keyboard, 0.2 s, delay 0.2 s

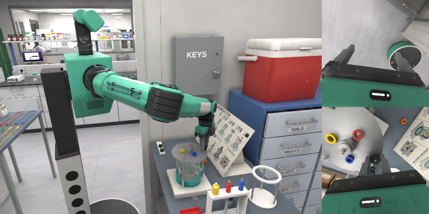R 202 527 854, 0 100 -1, 67 1 74, 27. L -284 605 1827, 0 100 0, 44 0 -90, 110. Base. Camera 736, -1 35 94, 100 2 0

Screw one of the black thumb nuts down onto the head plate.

R> e22 x11
